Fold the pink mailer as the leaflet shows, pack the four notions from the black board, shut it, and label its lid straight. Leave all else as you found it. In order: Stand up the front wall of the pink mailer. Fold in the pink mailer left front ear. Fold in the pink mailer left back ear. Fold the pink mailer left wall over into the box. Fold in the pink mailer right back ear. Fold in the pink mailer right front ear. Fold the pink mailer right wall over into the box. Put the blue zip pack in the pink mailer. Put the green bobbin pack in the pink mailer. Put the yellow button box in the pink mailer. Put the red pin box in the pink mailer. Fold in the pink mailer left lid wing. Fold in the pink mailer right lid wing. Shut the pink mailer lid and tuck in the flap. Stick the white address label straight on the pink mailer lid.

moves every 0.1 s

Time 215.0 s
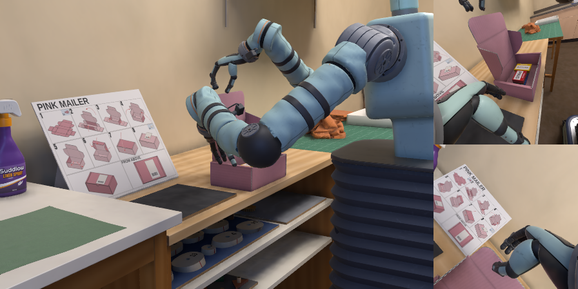C510 R502533672479597512414476545026t512520605i518559606m504559605e579536697 L506577629544590504529490405081t512510603i518411604m503410605e522550538

R496523504e507507506 L467508517505487480500
R501516503 L468507532504489479500
R502506501 L472507540502491480500
L487506541501494486500
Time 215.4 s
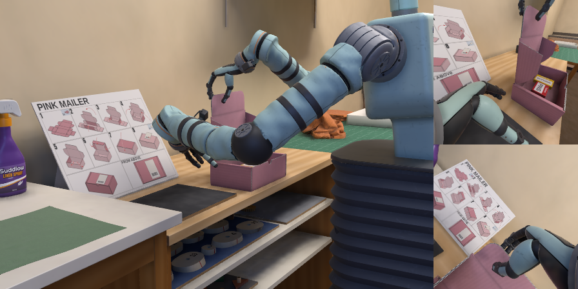C510 R499540673479597512414476545026t512520605i518559606m504559605e581538698 L490581640570568522544484412081t512510603i518411604m503410605e518550554

L504504540501496492500
L517503538500497497500
L525503535500499500500
L527502529
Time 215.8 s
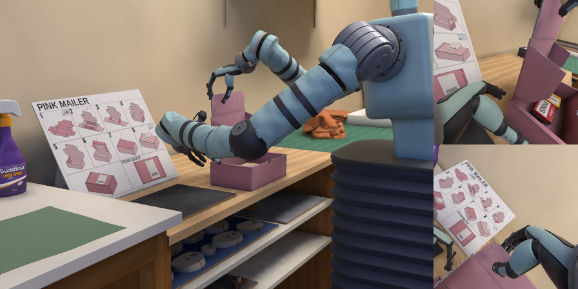C510 R499540673479597511414476545026t512520605i518559606m504559605e581538698 L494583654575561526546481413081t512510603i518411604m503410605e519552567

L524502521
L515501511
L506499503
hold
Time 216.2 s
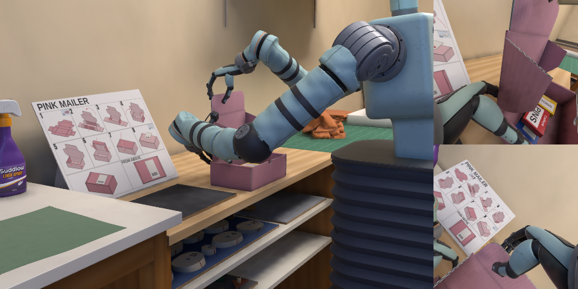C510 R499540673479597511414476545026t512520605i518559606m504559605e581538698 L502585662574562526546481413081t512510603i518411604m503410605e520554569

hold
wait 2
R502498500 L502498500
R503497500 L504497500
hold
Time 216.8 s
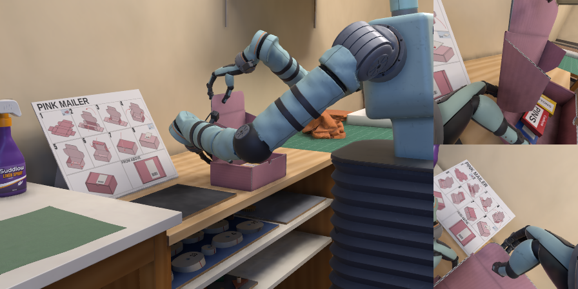C510 R500540673479597511414476545026t512520605i518559606m504559605e581538698 L502584662574562526546481413081t512510603i518411604m503410605e520554569

hold
Rt500501500i500498500m500499500 L502499500
R501499501t500506500i500494500m500495500 L505504499
Ri500494500 L508508498
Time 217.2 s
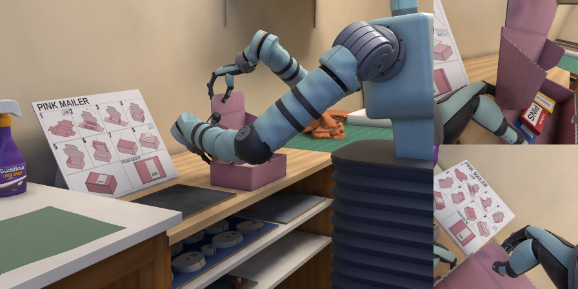C510 R500540673479597511414476545024t513521605i518557606m504558605e581538699 L503585662574562526546481413081t512510603i518411604m503410605e521554568

R501498501t500505500i500494500m500495500 L507505498
Rt500505500i500493500m500495500
Rt500505500i500494500m500495500 L502500500
Rt500505500i500493500m500495500 Lt498498500
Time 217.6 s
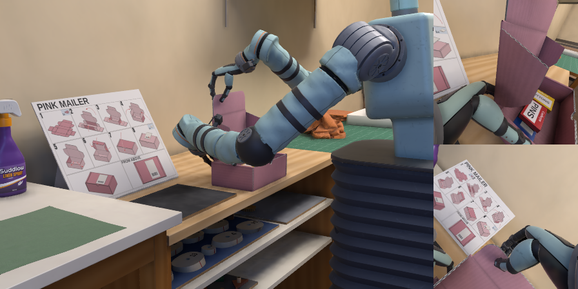C510 R500540673479597511414476545009t513528605i518548606m504551605e581538699 L504587661574562525546481413081t514512603i518411604m503410605e522555568

Rt500505500i500493500m500495500
Rt500505500i500494500m500495500 Lt497497501
Rt500506500m500495500 Lt497498500m500502500
R503499499501500502500t500501499m500494499 Lt498494502i500503501m500503501
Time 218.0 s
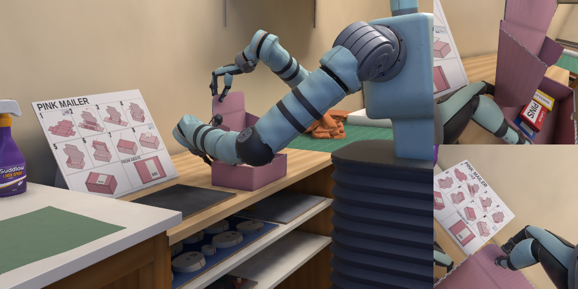C510 R500540673478597512414475545002t513530606i518544606m504545606e581538699 L504587661575562525546481413081t514511603i518411604m503411605e522555568

R511500495504499509500t502517493i499488495m500496497 Lt499493502i500504501m500504501
R519502490508497516500t504532483i497479489m500492495
R522503488510496519500t507542473i496473483m501490493
R522504488510496520500i496474484m501491495e522511516 Lt497492502i499505502m500503500
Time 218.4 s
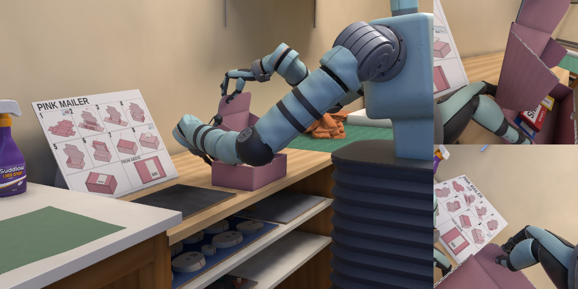C510 R505540670459589520420454539000t513532604i519542605m503542603e588544702 L504587661575562525546481413081t515510604i518412604m503414606e522555568

R519506489510496521500t506539474i496473483e521507517 Lt497490503i499506502m500505500
R517508490509496521500e520505517 Lt497491502
R515511492509495521500t506538475m503490494 Lt498493502i500505501m500503500
R513513493509495521500 Lt498495501i500504501
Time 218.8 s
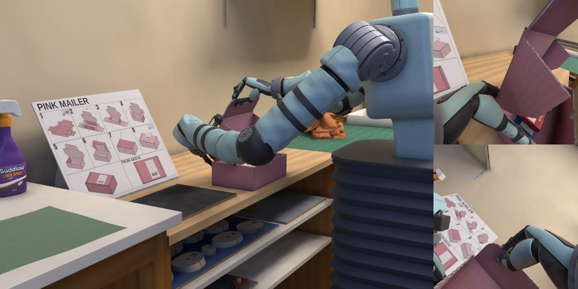C510 R512542666432568528437427526000t513534604i518543606m502542604e597547709 L504587661574562526546481413081t515508604i517414605m503416605e522555568

R510516495508495521500 Lt498496501i500503501m500502500
R506520498507494520500t506537476i496471482e512501509 Lt497496501
R499523502507494518500e507499507 Lt497496501i500503501
R493524505506495516500e503500503 Lt497497501m500502500
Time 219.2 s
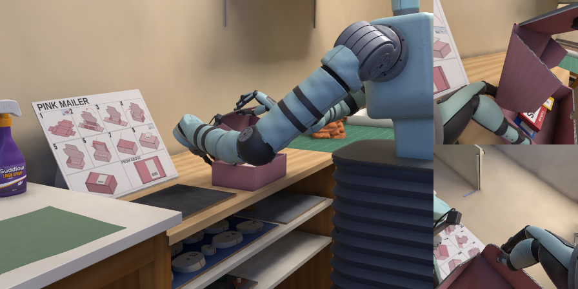C510 R514549665412537528464407512000t513534604i518543606m502543603e602548712 L504587661574562526546481413081t515510604i517413605m503416605e522555568

R489522507504495513500
R487521509503496510500
R485519511502497507500 Li500502500
R483518511501498504500 L501500500500500500500
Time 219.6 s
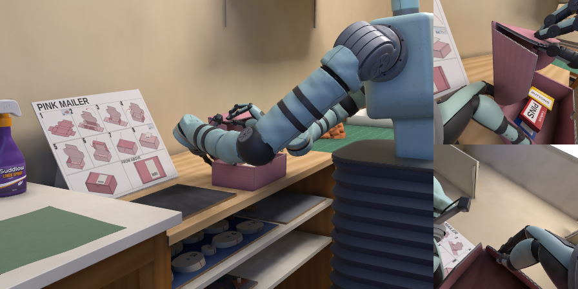C510 R508556669405520525480402505000t512533604i518543606m502546604e601549711 L504587661574562526546481413081t515510604i517413605m503416605e522555568

R483519512500499502500i496472483m502486493
R484519511499499500500t507538475m502486494 Lt498497501
R490515507499499498500
hold
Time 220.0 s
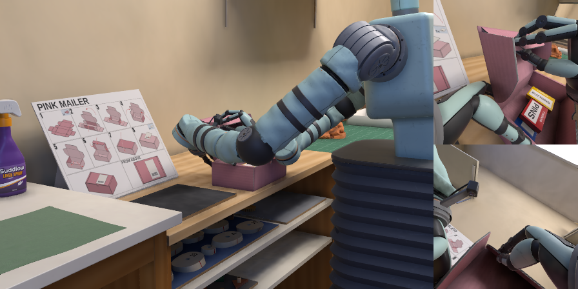C510 R502560673404516525485401504000t513535604i519545606m507548605e598550708 L504587662575561526546480413081t515510603i517415606m503417605e522555568

hold
hold
R507500496498501492500t502521491i498483493m498491496
R511494493497501488500t499500500i500501500m499500500e504493511
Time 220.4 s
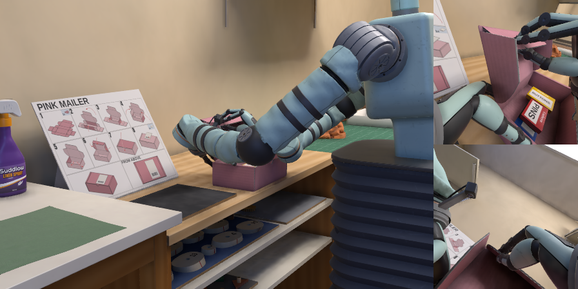C510 R503559672405521525480402506001t512534604i517546607m507549606e599549709 L504587661575561526546480413081t515511603i517416606m503417605e522555568

R513491491496501487500t500499500m500501500e504492512
R512489492497501488500t501499500i501501500m501502500
R511486493497501489500t501498500i501500500m501502500
R511485492497501489500i500501500m501503500
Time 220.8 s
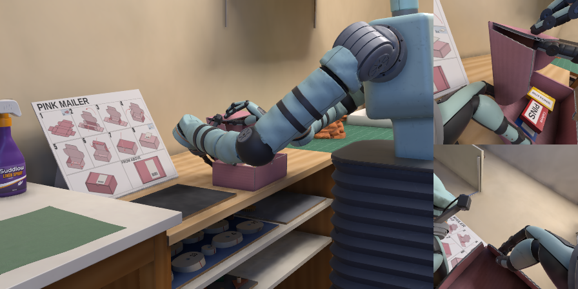C510 R509555668411538525464407511005t513532604i518549607m508551606e601547713 L504587662574562526546481413081t515511603i517416606m503417605e522555568

R511485492496502488500t500491500i500513500m500508500
R509485493495502486500t500486500i500517497m499513499
R507484493493503480500t500482500i500521497m499514499e493496497
R505483492492504474500t500481500i499516498m497517500e487497491
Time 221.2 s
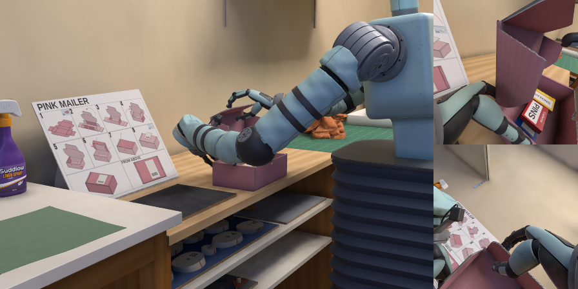C510 R512549665426562524441422520035t513518604i519567605m507564605e600546713 L504587662574562526546481413081t515511603i517416606m503417605e522555568

R502482493491504472500t500483500i499512500m498515500e482499485
R499481495490503472500m497510500e478500480
R495479500490502471500t500494500m498503500e474496477
R492478504489501471500e471489476
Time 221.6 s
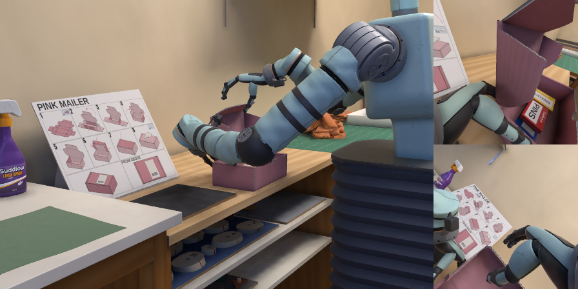C510 R512543664456588517418453531059t513504605i518575605m504576605e591545705 L504587661574562526546481413081t515511603i517416606m503417605e522555568

R488482507490502475500i500499500
R484490510491504479500
R480499514493506484500e481479492
R479505516495507488500e486475503
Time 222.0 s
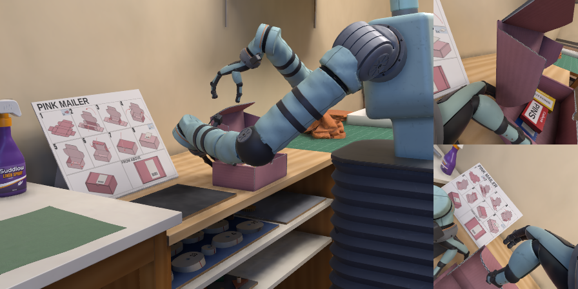C510 R504539669490599504410489541059t513504605i518575605m504575606e581538697 L504587661574562526546481413081t515511603i517416606m503417605e522555568

R488504511497505494500e493482505
hold
R502499501500501501500
R502499500
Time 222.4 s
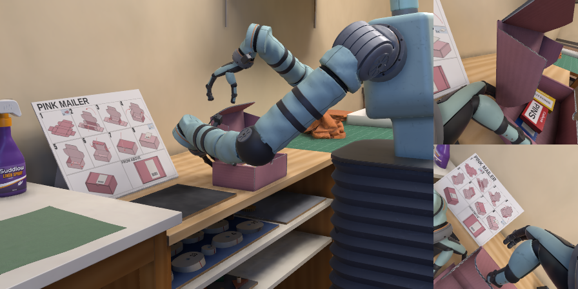C510 R502540671494600503411493545059t513504605i518575605m504575606e579533698 L504587661574562526546481413081t515511603i517416606m503417605e522555568

hold
hold
hold
R497507503499498498500
R495516505498497496500
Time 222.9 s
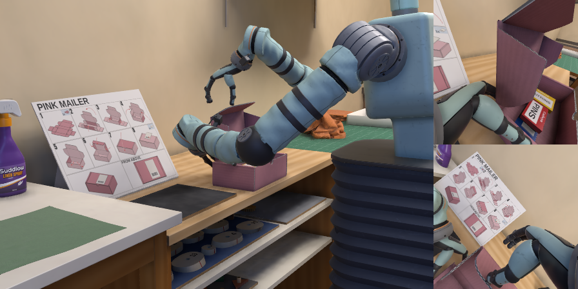C510 R501543672496600502410496543059t513504605i518575605m504575606e579533699 L504587661574562526546481413081t515511603i517416606m503417605e522555568

R505516499498498496500
R517512491498500496500 L502499500
R523511486498500496500
R524511486498500497500
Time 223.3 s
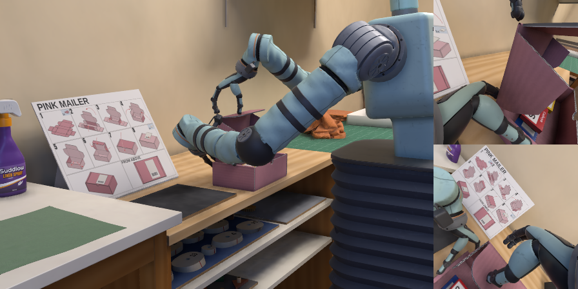C510 R507549668502600499409502542058t513504605i518575605m504575606e581538698 L504587661575562526546481413081t515511603i517417606m503417605e522555568

R523514487499500497500
R521517488
R519519488
R518520489
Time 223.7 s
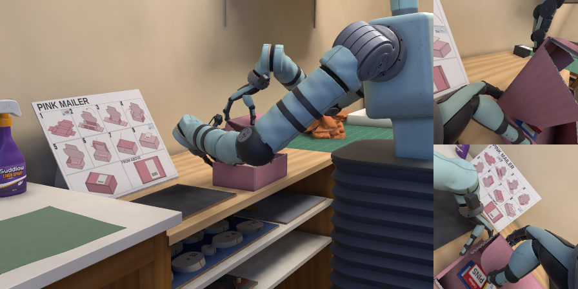C510 R516558662504600499409504542059t512504605i518575605m504575606e586545697 L504587661575562526546481413081t515511603i517416606m503417605e522555568

R516523491501500503500
R512525494503500507500
R504525499503500507500
R497523503503500505500t500505500i500497500
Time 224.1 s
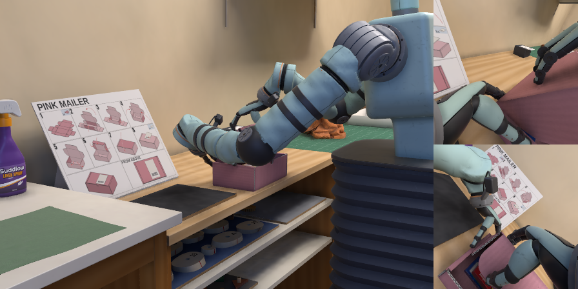C510 R519568660495600502410495542062t513501604i518576605m503576606e593552698 L504587661574562526546481413081t515510603i517416606m503417605e522555568

R496515503t500509500i500494500m500498499
R498505502500500501500
Rm500497500
R501500501
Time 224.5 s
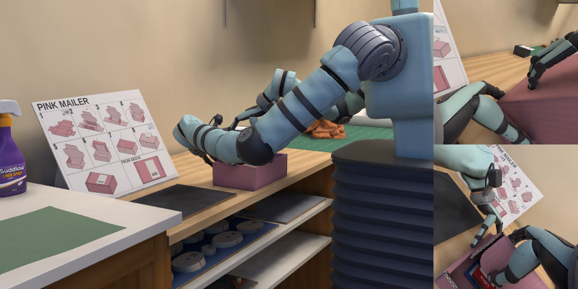C510 R518571661493600503410492542057t512505604i517574605m504574605e594552699 L504587661575562526546481413081t515510603i517416606m503417605e522555568

hold
R502501500e499497504
R504502500500500499500e500498503
R505501499501500502500
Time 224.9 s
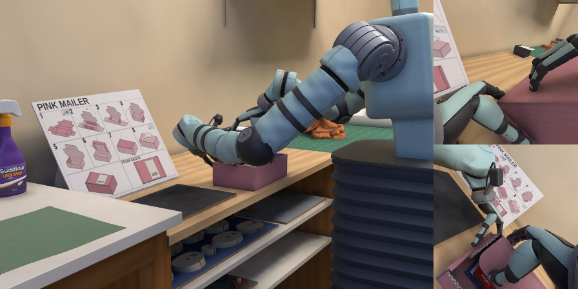C510 R519571661493600503410492542056t513506604i518575605m504575605e594552700 L504587661575562526546481413081t515510603i517416606m503417605e522555568

R504499499503500507500
R504498500505500511500i500495501
R505499500507500514500t500506500i500492500m500495499
R505499499508500516500t500506500
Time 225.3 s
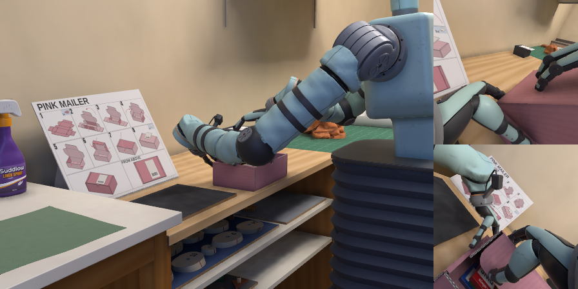C510 R520571660478597510412476541052t513508604i518572605m504573605e597554702 L504587661575562526546481413081t515510603i517417606m503417605e522555568

R505500499509500518500t500506500
R504501499508500516500t500506500i500494500m500497500e506499508
R503502499506500512500t500506500i500494500m500497500
R504505499505500511500i500494500
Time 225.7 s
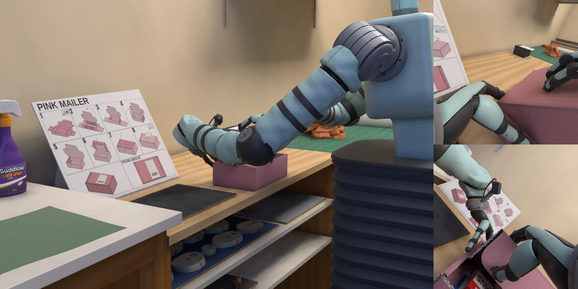C510 R521572660455587521422450537043t513512604i518568605m504568605e601555704 L504587661575562526546481413081t515510603i517417606m503417605e522555568

R507511498506500512500t500505500i500494500m500497500
R508513497506500512500i500493499m500497500
R508514496504499509500t500505499
R506511497501499502500
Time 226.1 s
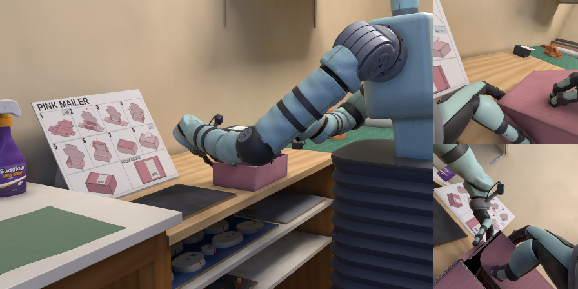C510 R524576659443578526429437533041t513513605i518567605m504567605e604557704 L504587661575562526546481413081t515510603i517417606m503417605e522555568

R503506499497500493500
R502503500494500486500e497498499
R501501500492500483500
R501500500492500482500i499496500
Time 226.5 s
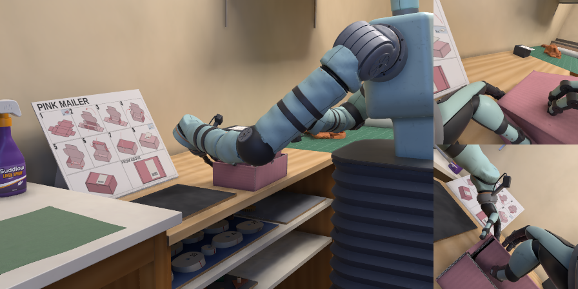C510 R525579658461590518418457538040t513513604i518565605m504566605e604558703 L504587661574562526546481413081t515510603i517417606m503417605e522555568

R502501498492500482500e494501495
R505502497491500482500
R507504496491500482500
R507507496492500482500t500506500i500495500m500496500
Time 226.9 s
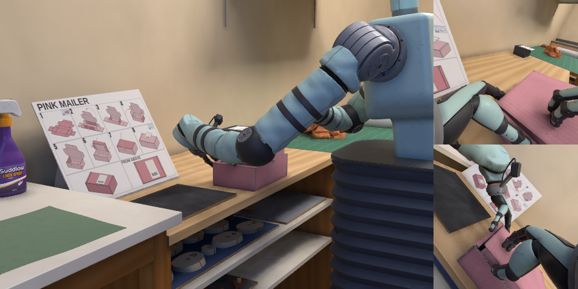C510 R528581656487599506410486542035t513517604i517564605m504566605e603559699 L504587661575562526546481413081t515510603i517417606m503417605e522555568

R505510497492500483500t500506500i500495500m500496500e495501491
R503508498494500488500t500506500i500494500m500496500e495499496
Rt500507499i500493499m500496500
Rt500496501i501500501m500499501
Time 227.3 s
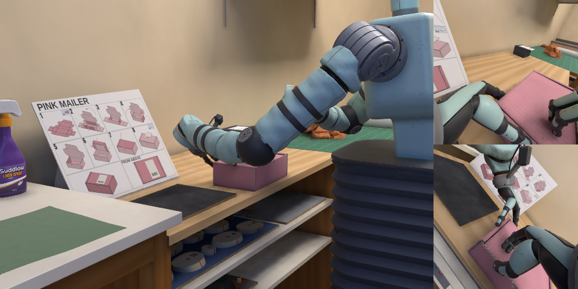C510 R529583655501600499409501542026t513523604i517562605m504562605e601560697 L504587661575562526546481413081t515510603i517417606m503417605e522555568

Ri501499500
R502502499500500499500m500501500
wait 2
R501499500500500500500
hold
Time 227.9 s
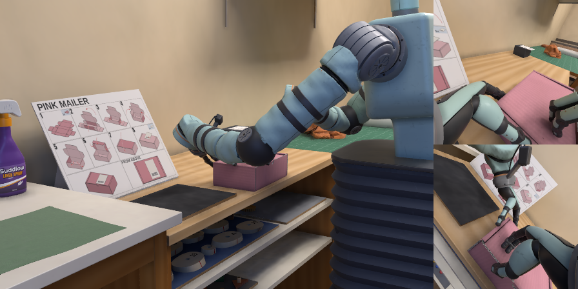C510 R529583655501600499409502542032t513518605i517562605m504562605e601560697 L504587661575562526546481413081t515510603i517417606m503417605e522555568

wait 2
Ri501499501
hold
R500501500
R500503499 L501500500
hold
Ri500501500
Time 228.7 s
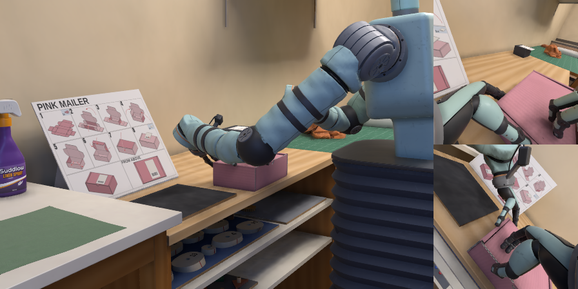C510 R529583655500600499409501542031t513517605i518561606m504562605e601560697 L504587661575562526546481413081t515511603i517417606m503417605e522555568

R501503499
Ri500501500
Re502504496
Ri500501500e510516480
Ri500502500e516525465
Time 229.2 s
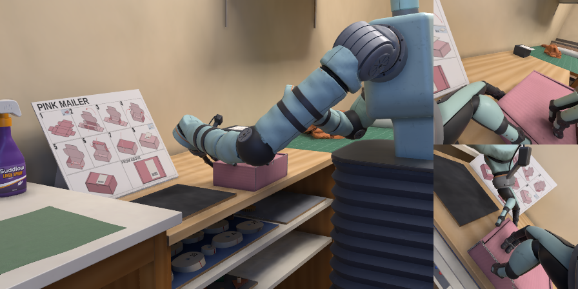C510 R529583655501600499409501542031t513517605i518561605m504562605e603563693 L504587661575562525546481413081t515511603i517417606m503417605e522555568

Re517525459 L501499500
Re516521456
R501497501m500499501e510513464 L494496500t498489503i500502500m500502500
R502484504501500500500i501501501e498502487 L479489501
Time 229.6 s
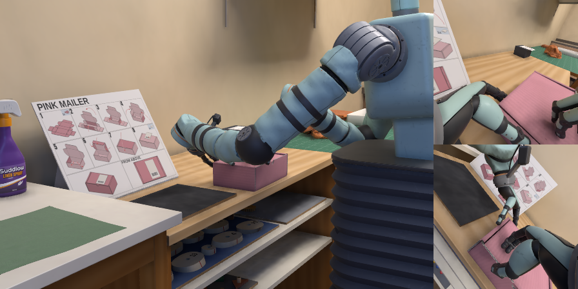C510 R529582655501600499409502542032t513517605i518562605m504562605e610572676 L502586661575562526546481413074t514506605i517420607m503418605e521555569

R504475513502500502500i500499500m500499500e494494515 L469480499i500501500
R508481531504501507500e504489546 L473470492t499494501i500500499m500502500
R512491546505502510500e519489560 L483465486500500502500t499505499i501491498m500501500
R516497554506503511500e532489557 L493467484500502505500t500500498i501496498m500506500
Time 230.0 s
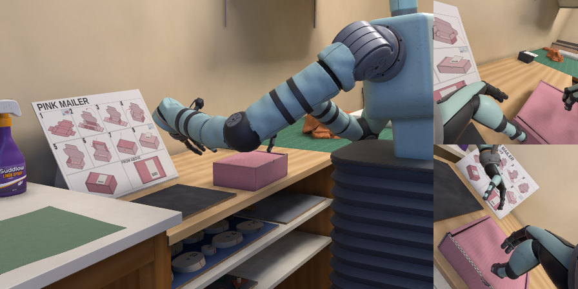C510 R532576671490599505411489544031t513517605i518561605m504561605e612569691 L491574657573563525546482413069t513501606i517420607m503420605e515547569

R516499557506503512500e540487552 L501474485499505510500t500495498i501502498m500511500
R515499557506502513500e544483547 L508484489499508515500i500507499m500512500
R515500557506502513500e546480541 L514492492499510519500t500491499i500509499m500512500
R514500557507503513500e545477535 L517496493498511520500t500489500i500510500m500512500
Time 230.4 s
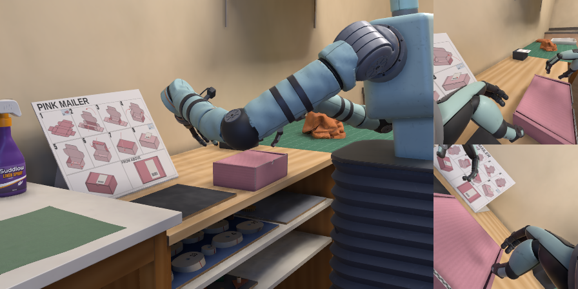C510 R538576697471595515417467545031t513517605i518561605m504561605e632562713 L494568652558580516538491408050t513493604i518427605m503433605e513545562

R510500537505502508500e528484520 L512498495499508513500t500488500i500511500m500505500
R504499512 L504499498500503505500t500489500i500512500m500505500
Lt501485497i499510498m500506498
Lt500501500i500502500m500502500
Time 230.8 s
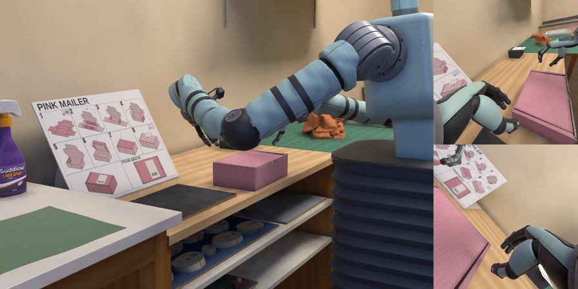C510 R539576704467593518419462545031t513517605i518561605m504561605e639557718 L496569651551585513534493406025t513478603i517441605m503441605e513545560

Lt499500500i500502500m500501500
Lt500488497i500510498m500504499
R502498501 L502498499500500501500t500501500i500501500m500499500
R503499507501500502500 L504498498500501503500t500502501
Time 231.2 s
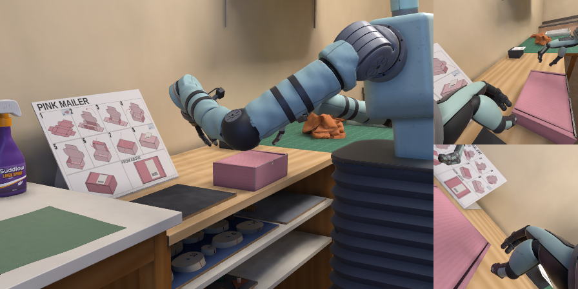C510 R539576704467593518419462545031t513517605i518561605m504561605e639557718 L496569651551585512534493406016t513474603i517446604m503443604e513545560

R506499516502501504500 L507498497499504506500
R510500534503502508500 L512498496498508513500
R513500550505502512500e534480514 L516498494498510519500
R515500557507502513500e534480511 L519498493499511522500
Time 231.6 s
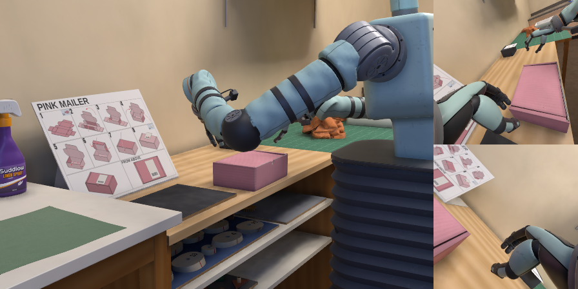C510 R542576718457587523425451544031t513517605i518561605m504561605e650552722 L500569649535594506525497403028t513481605i518441605m503440605e514545557

R515500557507503513500e529486504 L519498493499512522500
R514500556507503513500 L519499493498512522500
R513500557507502513500 L517499493498511520500
R513501557507502513500 L510499495499506511500
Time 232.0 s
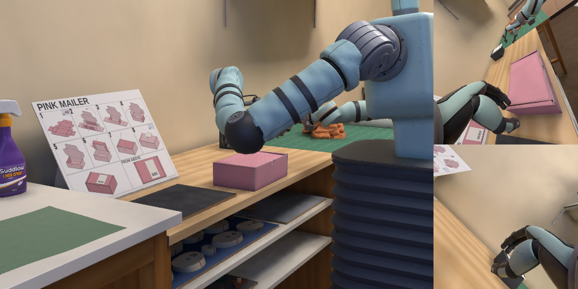C510 R548576748441573534439431540031t513517605i518561605m504561605e661548722 L508569646500600500508500400028t513481605i518441605m503440605e515545553

R513501555506503513500e505521482
R512500549506503512500
R509498544506502511500e481543462
R507499543505503509500e450557442
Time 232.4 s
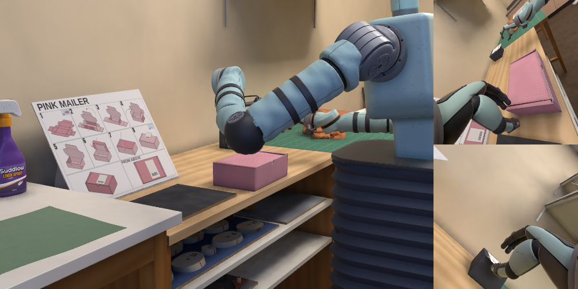C510 R552575771430558542453419535031t513517605i518561605m504561605e660560712 L508569646500600500507500400028t513481605i518441605m503440605e515546553

R505508543504503507500e427546446
R497516537503503507500
R482516531503502506500
R477513523502502503500
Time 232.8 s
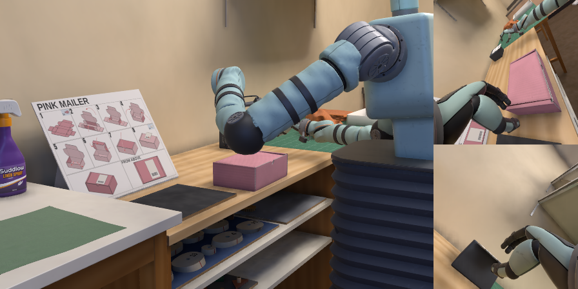C510 R548582787426551545461414533031t513517605i518561605m504561605e631570700 L508569646500600500507500400028t513481605i518441605m503440605e515546553

R486505511
hold
hold
hold
